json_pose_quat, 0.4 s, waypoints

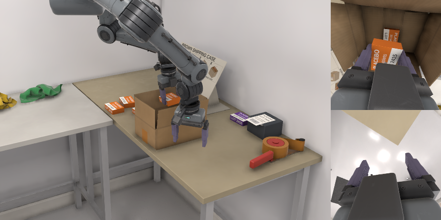R 395 -306 223, 4 13 -99, 95 -32 0, 94. L 338 161 180, 11 5 -99, -90 -42 -12, 65. Base. Camera 305 -1719 972, 0 91 -41, 100 0 1
{"right": {"position": [0.395, -0.306, 0.223], "rotation": [0.041, -0.812, -0.580, -0.056], "gripper": 0.094}, "left": {"position": [0.338, 0.161, 0.180], "rotation": [0.053, -0.841, 0.538, -0.033], "gripper": 0.065}, "base": [0.000, 0.000, 0.000]}

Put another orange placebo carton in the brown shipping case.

{"right": {"position": [0.395, -0.306, 0.224]}, "left": {"position": [0.338, 0.161, 0.090], "rotation": [0.036, -0.868, 0.492, 0.061], "gripper": 0.063}}
